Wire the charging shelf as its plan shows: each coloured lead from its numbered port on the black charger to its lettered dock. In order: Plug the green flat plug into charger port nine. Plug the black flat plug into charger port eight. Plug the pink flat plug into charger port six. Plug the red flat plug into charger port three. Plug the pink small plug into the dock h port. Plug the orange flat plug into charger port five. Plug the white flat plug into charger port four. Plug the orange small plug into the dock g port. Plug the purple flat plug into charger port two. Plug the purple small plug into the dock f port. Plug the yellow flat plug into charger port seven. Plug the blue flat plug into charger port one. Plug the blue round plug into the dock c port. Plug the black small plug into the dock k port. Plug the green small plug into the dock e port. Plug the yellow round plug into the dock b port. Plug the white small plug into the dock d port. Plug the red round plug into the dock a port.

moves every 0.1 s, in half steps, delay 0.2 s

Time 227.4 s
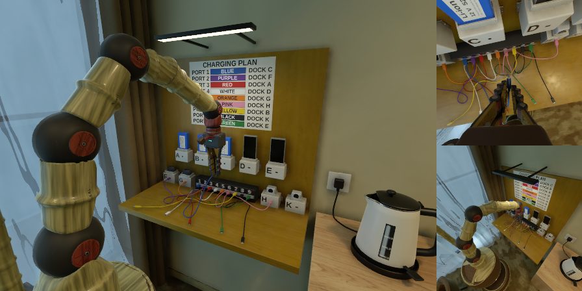C516 R498592477505600506585499448009e446487390

R524500549
R519498533
R511496517
hold
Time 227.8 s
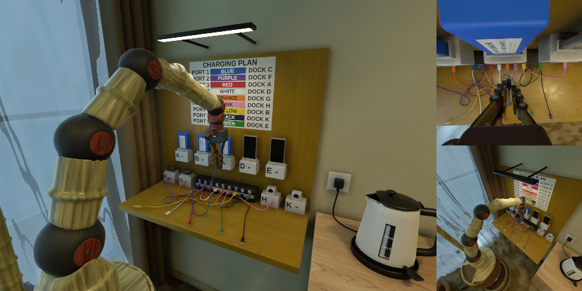C516 R502592491504600506590499456009e450492399

R501498497
hold
hold
hold
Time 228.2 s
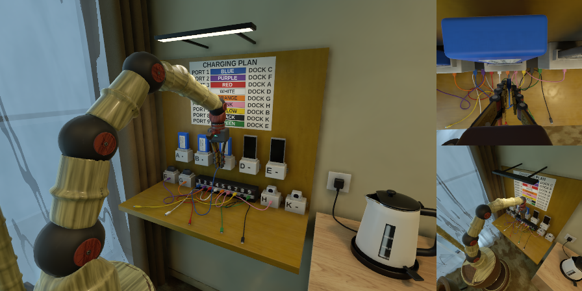C516 R503592493504600507590499456009e451493399

hold
R501496497
R502496496
hold
hold
